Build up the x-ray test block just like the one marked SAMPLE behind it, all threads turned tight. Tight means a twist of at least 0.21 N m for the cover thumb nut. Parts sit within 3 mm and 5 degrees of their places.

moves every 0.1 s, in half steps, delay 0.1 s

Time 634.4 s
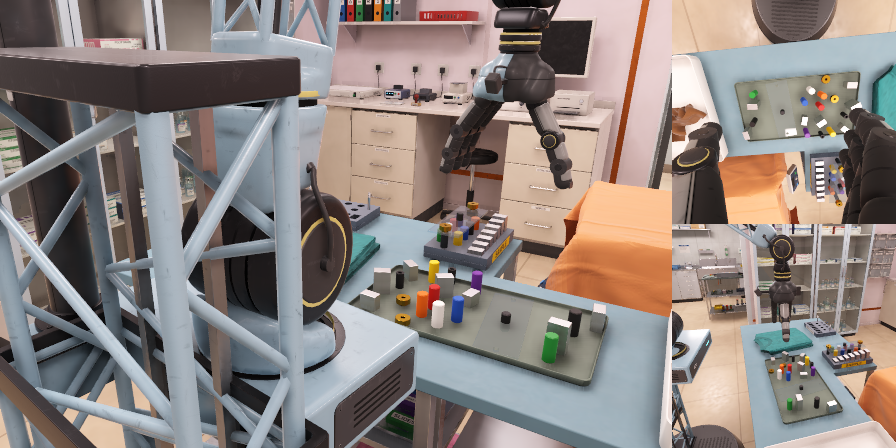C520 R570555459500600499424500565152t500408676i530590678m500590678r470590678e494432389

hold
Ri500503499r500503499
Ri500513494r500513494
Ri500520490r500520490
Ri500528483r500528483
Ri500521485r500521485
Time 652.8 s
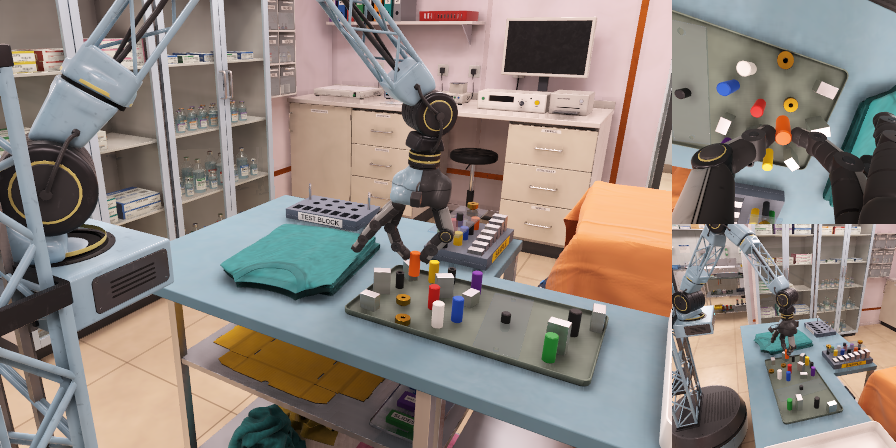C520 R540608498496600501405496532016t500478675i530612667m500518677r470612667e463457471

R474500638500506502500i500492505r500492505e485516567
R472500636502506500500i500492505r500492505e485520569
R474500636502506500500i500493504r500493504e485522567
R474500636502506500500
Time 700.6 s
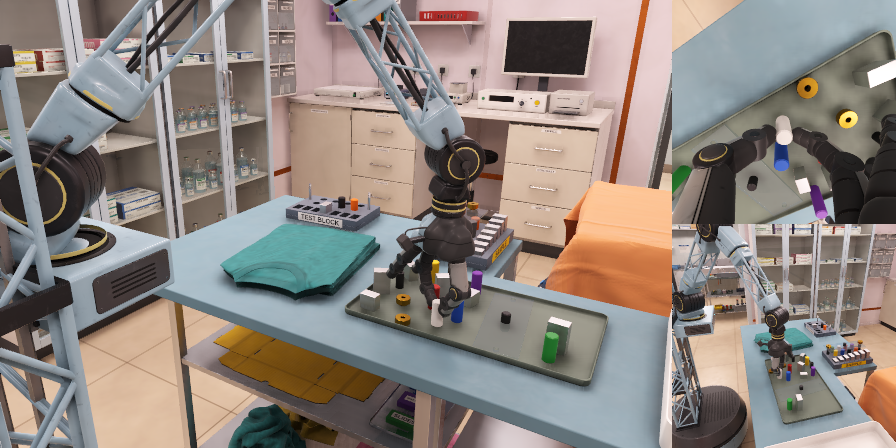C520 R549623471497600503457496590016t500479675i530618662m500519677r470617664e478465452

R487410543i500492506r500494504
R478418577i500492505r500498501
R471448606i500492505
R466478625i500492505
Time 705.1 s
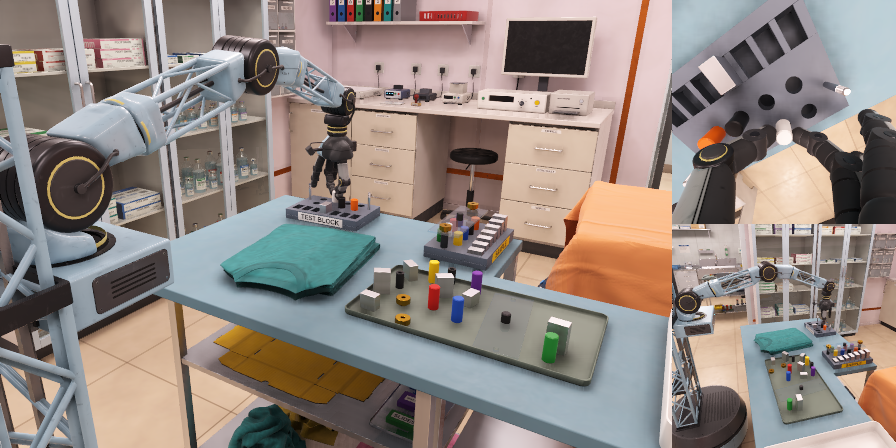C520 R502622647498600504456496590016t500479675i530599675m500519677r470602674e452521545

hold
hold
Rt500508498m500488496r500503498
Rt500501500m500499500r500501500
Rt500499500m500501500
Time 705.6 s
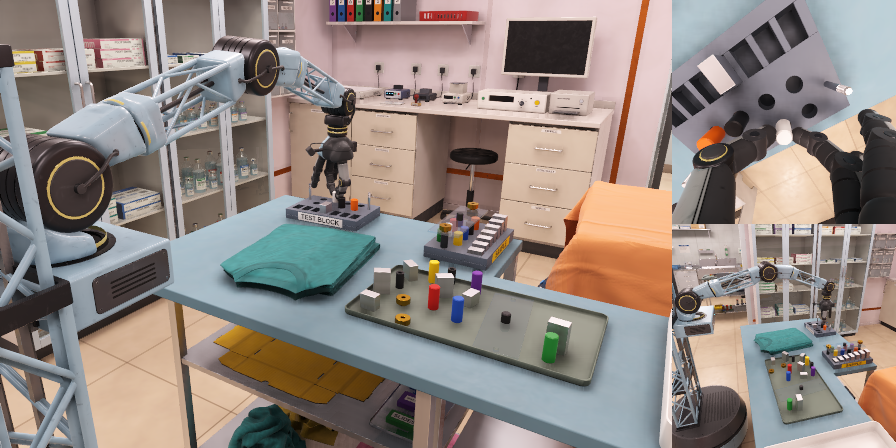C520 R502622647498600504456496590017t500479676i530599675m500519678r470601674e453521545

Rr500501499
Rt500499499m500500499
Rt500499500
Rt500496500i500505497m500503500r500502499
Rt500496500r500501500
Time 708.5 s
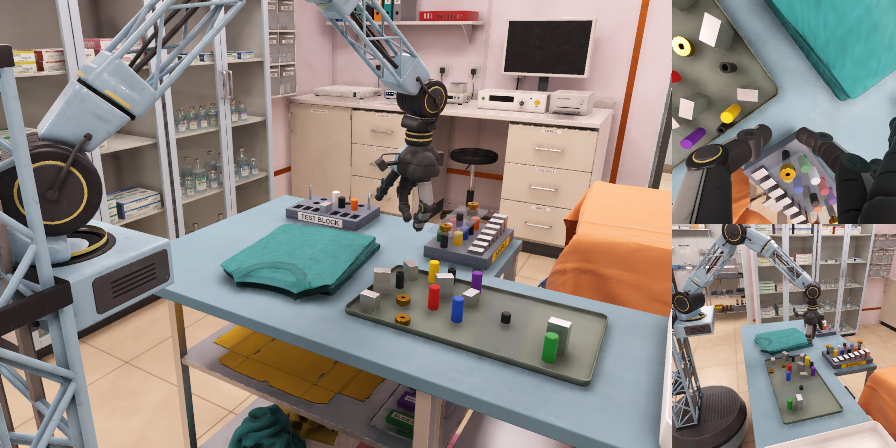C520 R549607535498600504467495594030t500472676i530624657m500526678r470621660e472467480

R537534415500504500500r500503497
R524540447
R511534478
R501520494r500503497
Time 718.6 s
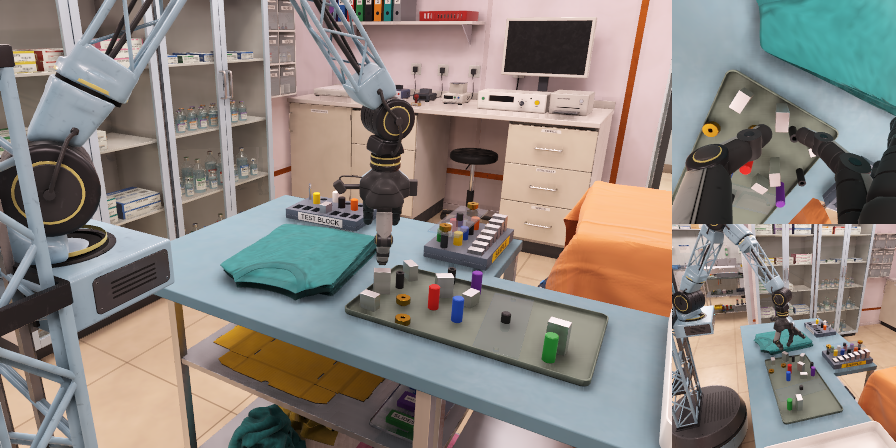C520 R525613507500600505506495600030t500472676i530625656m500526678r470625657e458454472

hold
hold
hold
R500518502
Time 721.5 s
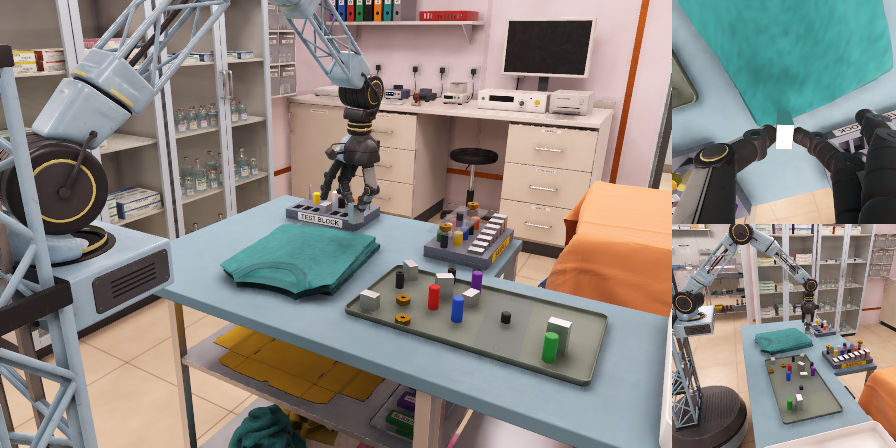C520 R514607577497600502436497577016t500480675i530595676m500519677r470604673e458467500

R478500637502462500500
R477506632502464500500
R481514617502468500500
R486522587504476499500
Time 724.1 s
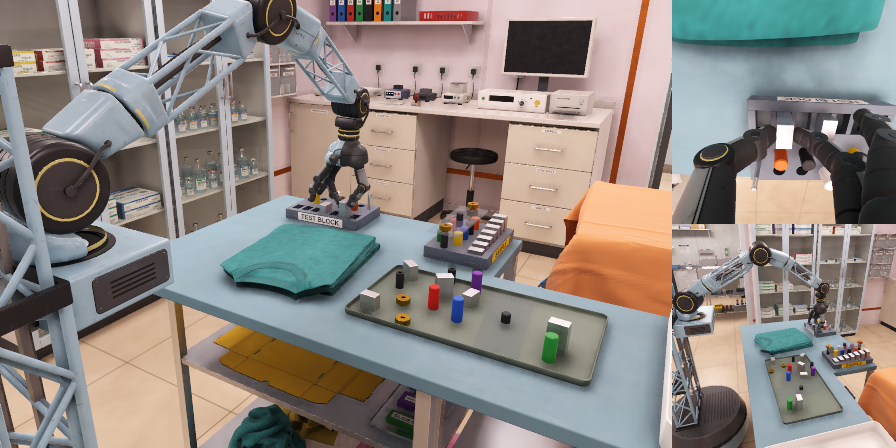C520 R508620615496600502413496548016t500480675i530594676m500519677r470604673e464494523

hold
hold
hold
R500500500t500507497m500489496r500502499
Rt500501500m500499500r500501500
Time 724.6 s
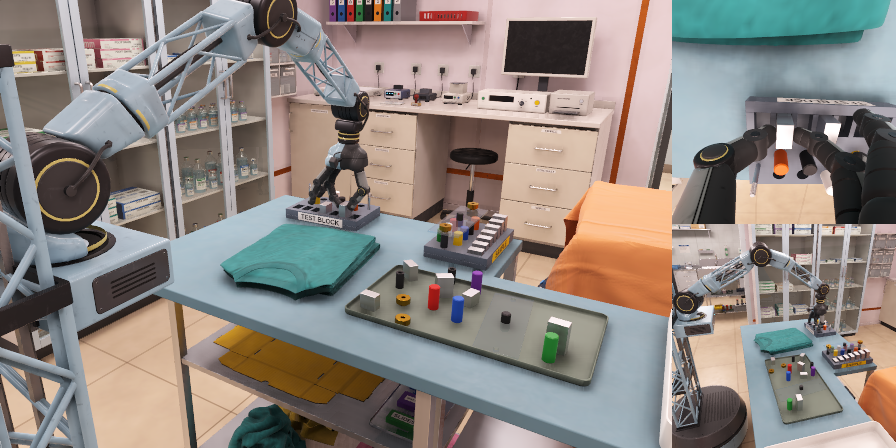C520 R508621615496600502413496548016t500480675i530594676m500519677r470604673e464495523

Rt500499500m500501500
hold
Rt500499500m500500499
Rt500498500i500502499m500501500r500502499
Rt500496500m500503500
Rm500503500
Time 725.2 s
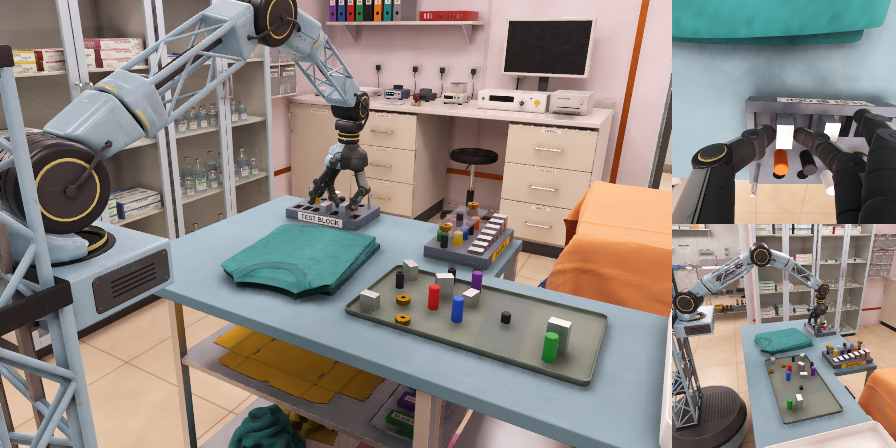C520 R508621615496600502413496548021t500477676i530595676m500522678r470605672e464495524

Ri500506497m500502500r500504497
Rt500498500i500514493r500510493
R500484500i500521488r500514490
R500458500r500513490
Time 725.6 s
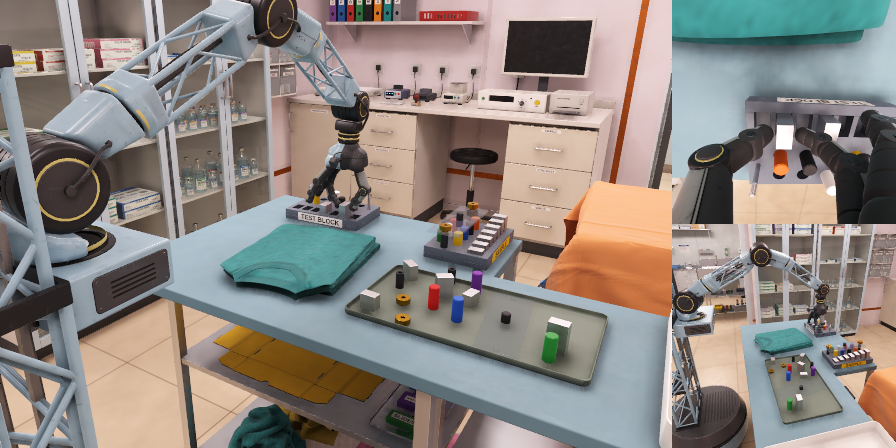C520 R508621615496600502413496548027t500474676i530605671m500524678r470612668e464495524

R505426491t500496500i500513491m500504500r500506495
R512404476t500493500i500509493m500507500r500505496
R529412444500502500500t500492500i500507494m500508500r500504496
R550444409e504440439
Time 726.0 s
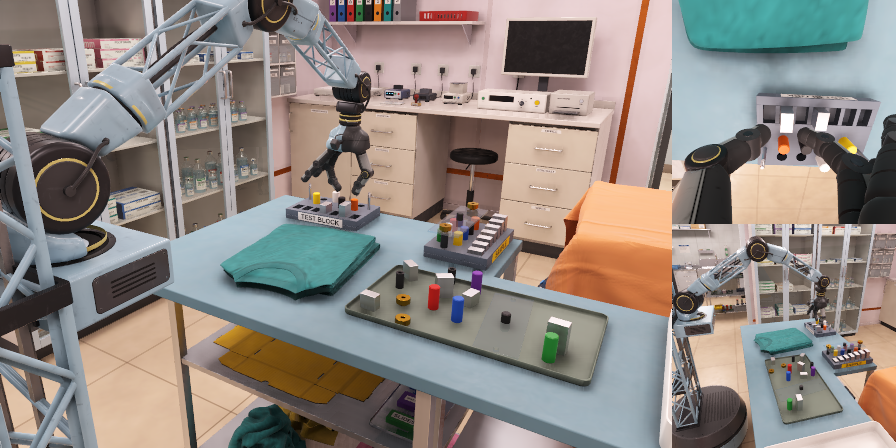C520 R510605612496600502413496548036t500470676i530622660m500529678r470622660e462488519

R566480382r500503497
R570496375500502500500r500505496
R568500375500504500500
R566500375498504500500
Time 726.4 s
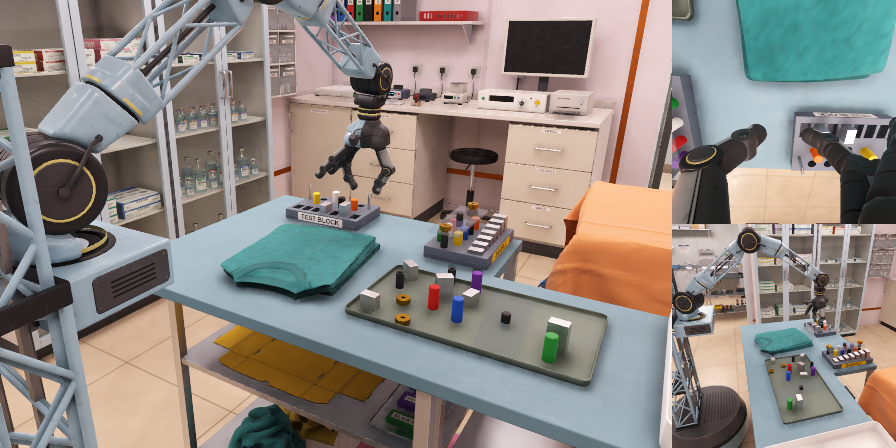C520 R523601589497600503413496550044t500465676i530624657m500533678r470623659e464477506

R568500375r500501499
R568500375498502500500
R568500373
R566500375500504500500
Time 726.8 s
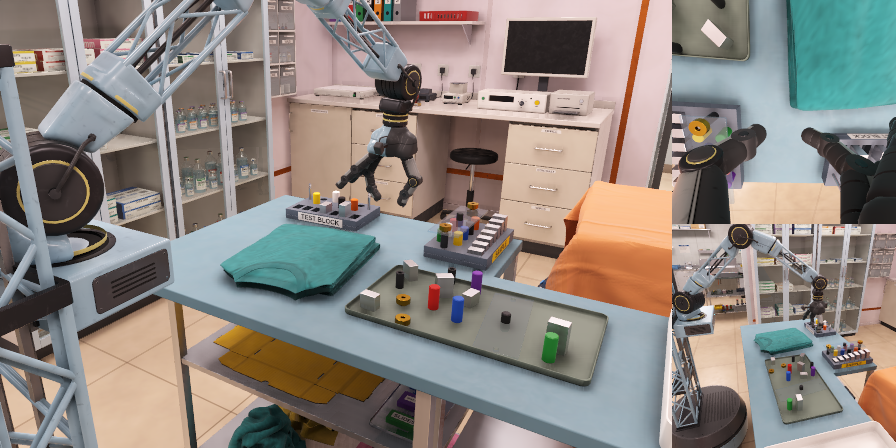C520 R537601564496600502414496551044t500465676i530625657m500533678r470625657e469471492

R568500375
R568498375
R568498375498502500500
R568502375498504500500
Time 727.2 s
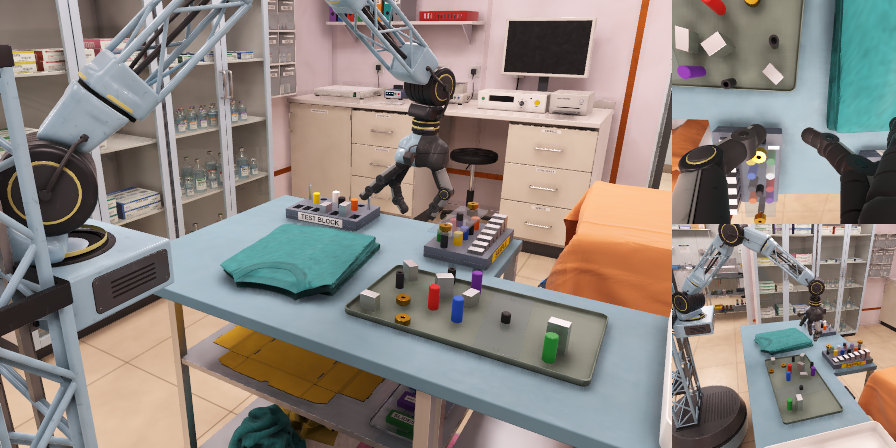C520 R552601535496600503415495553044t500465676i530625657m500533678r470625657e475468475

R568502375
R568500375
R568498375500502498500
R568500375500504498500
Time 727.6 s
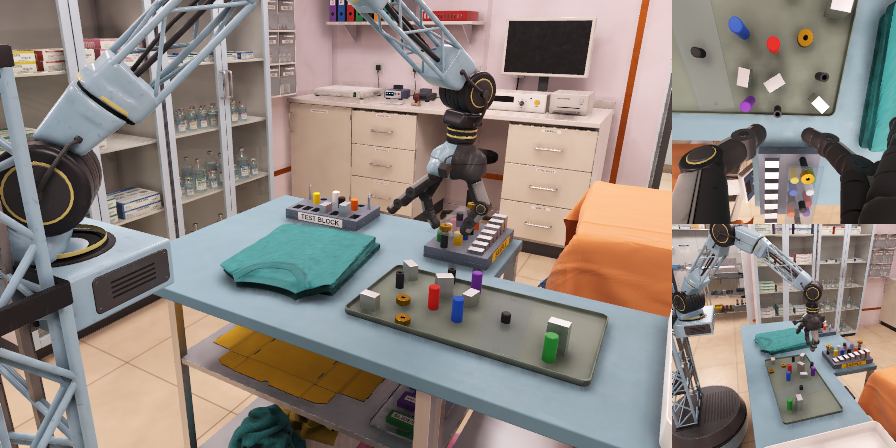C520 R564601513496600503416495554044t500465676i530625657m500533678r470625657e479469466

R568500375
R566500375498502500500
R568500375498502500500
R568500375500504500500
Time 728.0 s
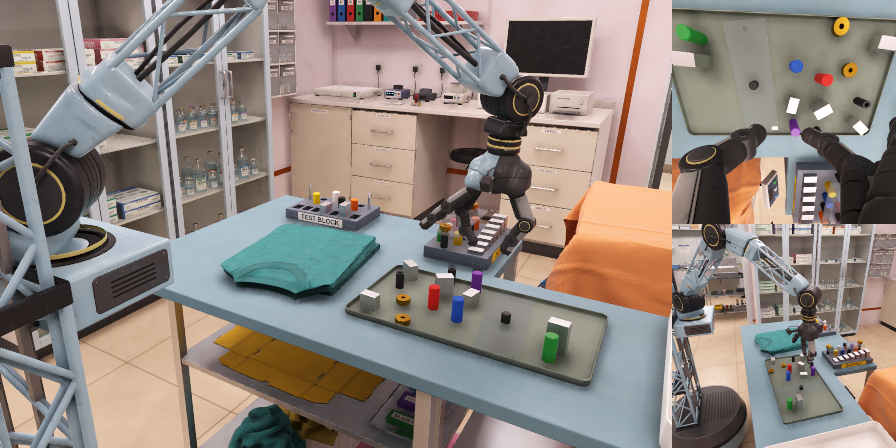C520 R578601487496600502417495555044t500465676i530625657m500533678r470625657e485472454

R568500375500504498500
R566504375
R561518389498502498500
R551542406e537548467
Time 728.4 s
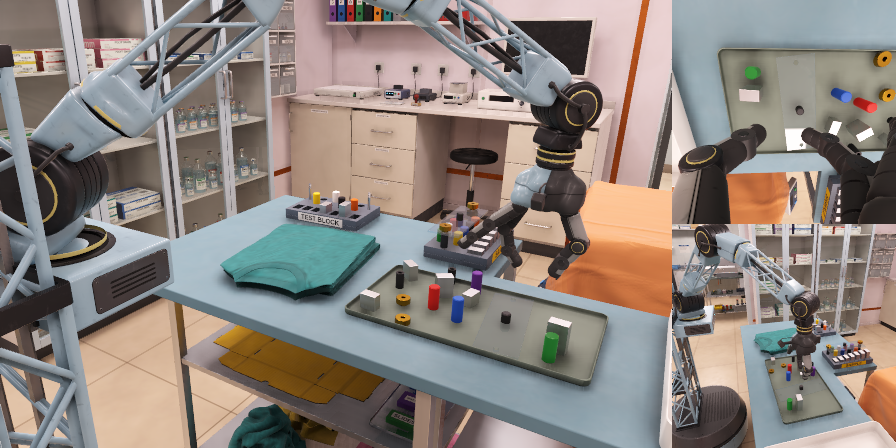C520 R591601462496600503418495557044t500465676i530625657m500533678r470625657e491478442

R536554435500502500500e533546480
R519554466e523536490
R506538487500502498500e512520496
R500520498e504506499
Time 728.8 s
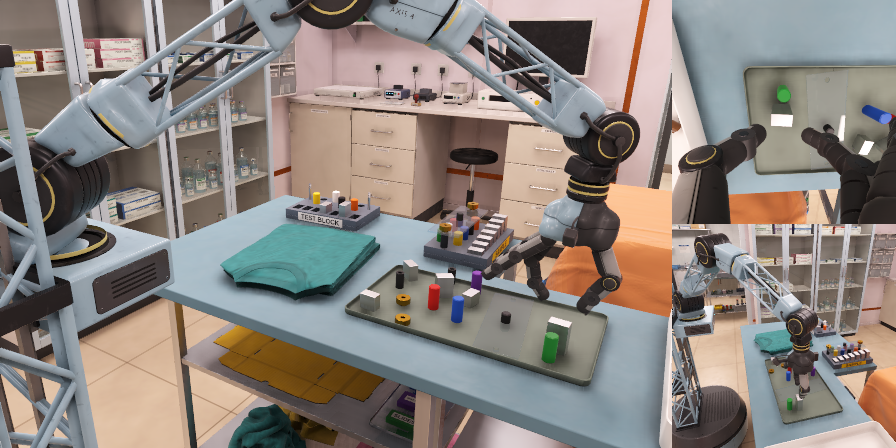C520 R598612451496600503419495558044t500465676i530625657m500533678r470625657e498487437

hold
R500498502
hold
R500502502
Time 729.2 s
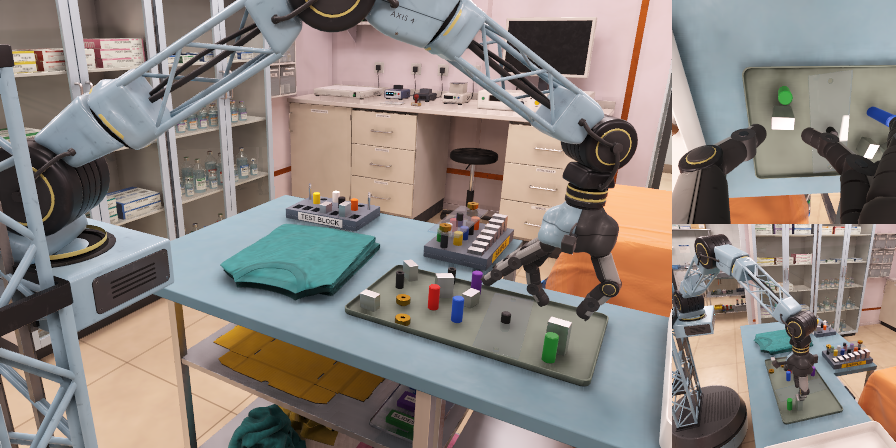C520 R598613451496600503419496558044t500465676i530625657m500533678r470625657e498488436

R500518498
R500536498498502500500
R500544498
R498538500t500502500m500499500
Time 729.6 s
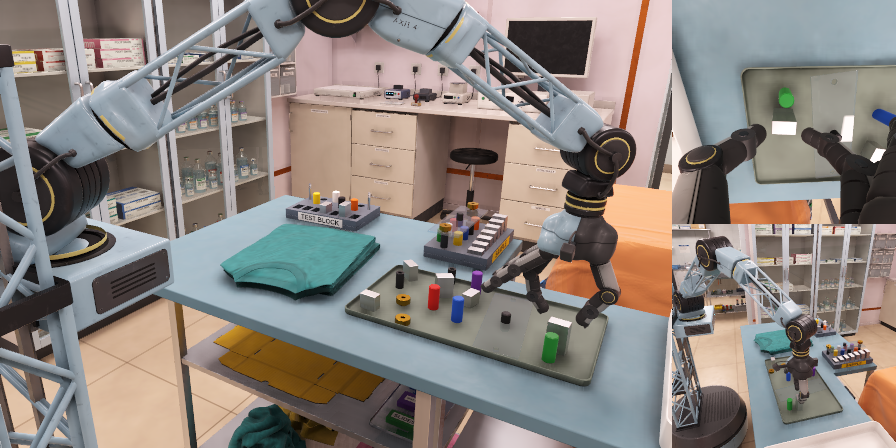C520 R598617450496600502419496559044t500465676i530625657m500533678r470625657e499490437

R498522500t500505500m500496500
R500510500t500505500
Rt500505500m500496500
Rt500505500m500496500
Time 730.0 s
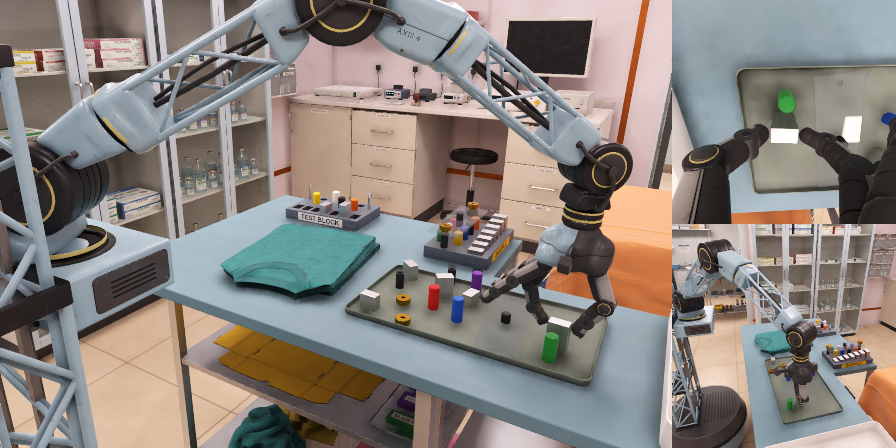C520 R598622450496600502420496559037t500469676i530625657m500530678r470625657e501492437

Rt500505500m500496500
Rt500501500m500499500
Rt500505498i500497502m500492498r500497502
Rt500510496i500493506m500484494r500493506
Rt500514495i500493506m500478492r500493506
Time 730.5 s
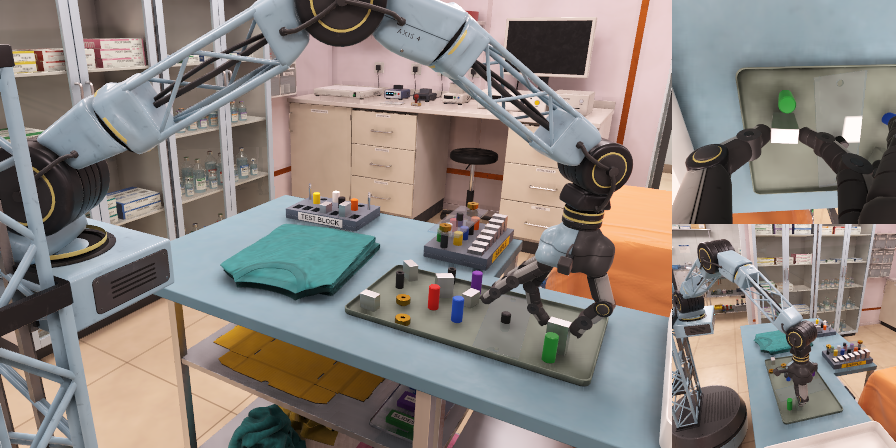C520 R598622450496600502419496559032t500472676i530623658m500527678r470623658e501492437

R498500500i500492506m500479493r500492506
Rt500514495i500492506m500479493r500492506
Ri500492506r500492506
Ri500492505r500492505
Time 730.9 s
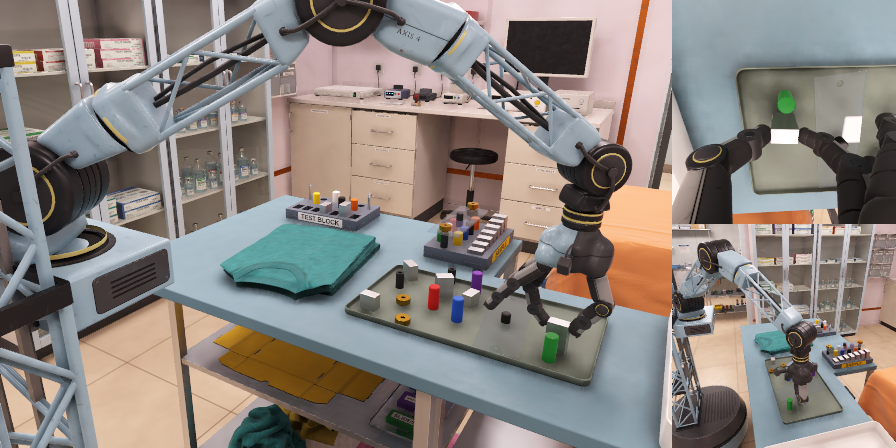C520 R598622450496600502419496559030t500473675i530613666m500526677r470613666e501492437

Ri500492505r500492505
Rt500514496i500492505r500492505
R498484500500502500500i500492505r500492505
R496458503500506500500i500492504r500493504
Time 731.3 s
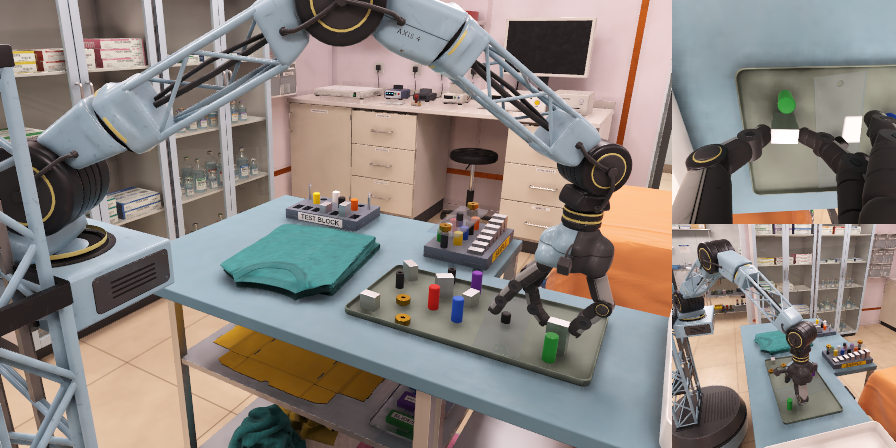C520 R598622450496600502420496559030t500473675i530604672m500526677r470604672e501492437

R489428520500514500500
R474410549500522500500
R457420582500528502500i500497501r500498500
R443450609500530502500
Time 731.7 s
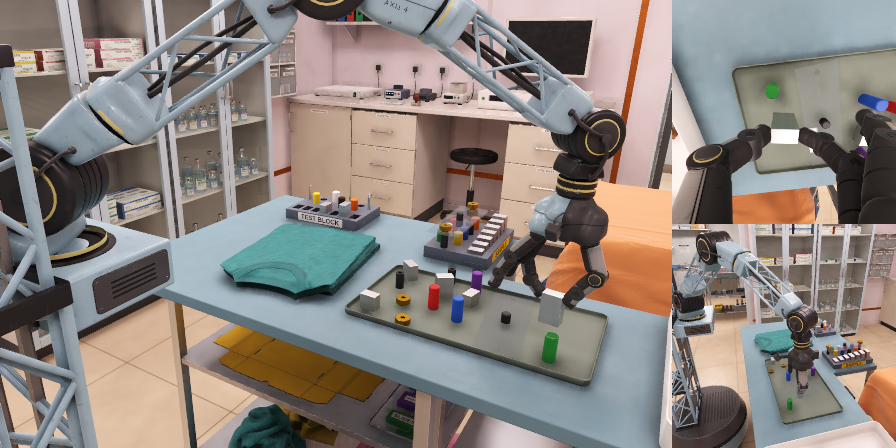C520 R594608457497600502427496568030t500473676i530597675m500527677r470598675e496485440

R437482622500530502500r500498501
R436498626500530500500
R434498627500530500500
R434498627500530502500
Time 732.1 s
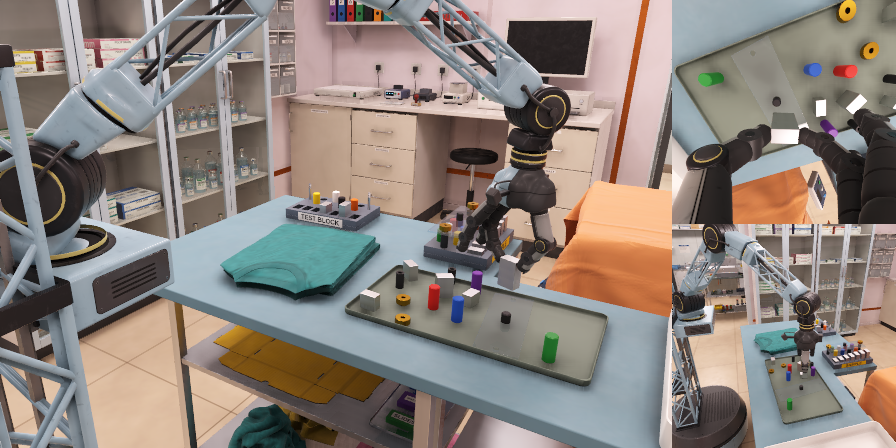C520 R582604481498600503443496582030t500473676i530595676m500527677r470596676e488475452

R434498627500530502500
R436498626500530500500
R434498625500530500500
R434500627502530502500
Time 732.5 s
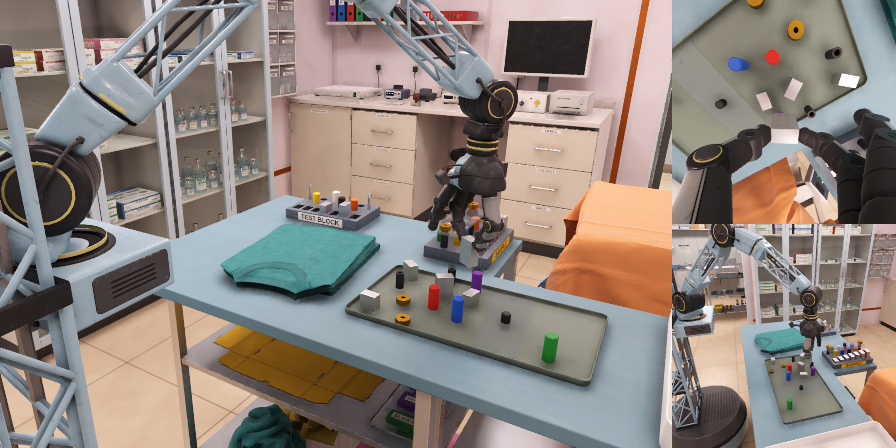C520 R569604506498600503462497593030t500473676i530595676m500527677r470596676e481470466

R436500626502530502500
R434498625502530500500
R432498627500528500500e458498578
R434498627500528502500
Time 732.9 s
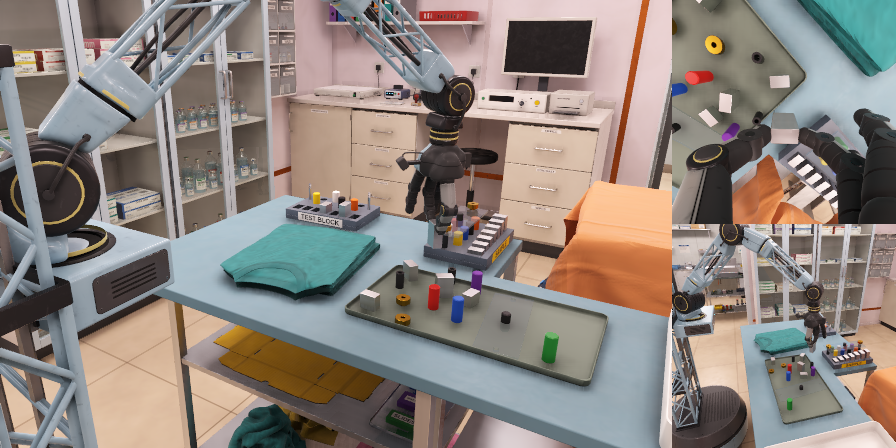C520 R555604532499600504483496598030t500473676i530595676m500527677r470596676e473469480

R436500626500530502500
R435500624502530500500
R434498627502530500500
R434498627500530500500
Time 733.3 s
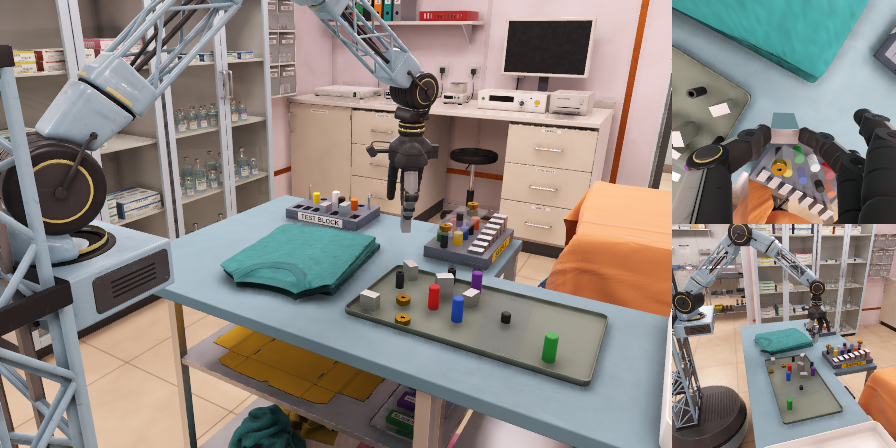C520 R542604558500600504504496600030t500473676i530595676m500527677r470596676e465470495

R435500624500530500500
R434500627502530500500
R435498624502530500500
R434500625502530500500
